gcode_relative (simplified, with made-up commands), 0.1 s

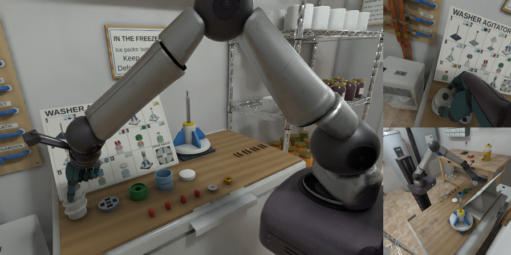R 559 403 95, 15 31 -94, 91 -42 0, 24, tips 14 18 124, 14 70 125, 7 44 69, -10 40 61, -21 40 56. Base. Camera -32 487 432, 71 -63 -33, -67 -74 -4

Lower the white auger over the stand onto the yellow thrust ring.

G91 G1 X3.1 Y-16.0 Z12.4 A0.0 B0.0 C-0.2 S9.2
M100 (middle) 0.0 0.0 -1.0
M100 (little) -0.6 -0.5 -1.3
